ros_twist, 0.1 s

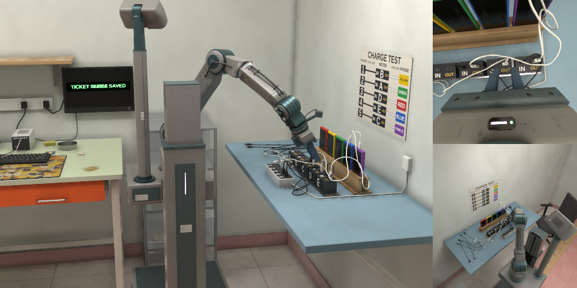R -338 -476 115, -1 -50 -87, -100 1 0, 26. Base. Camera -2159 247 670, 95 -18 -25, -19 -98 0

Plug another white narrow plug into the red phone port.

twist: {linear: {x: 0.152, y: -0.004, z: 0.123}, angular: {x: 0.29, y: -0.06, z: -0.03}}
gripper: {position: 0.027}
cmd_vel: {linear: {x: 0.000, y: 0.000}, angular: {z: 0.00}}
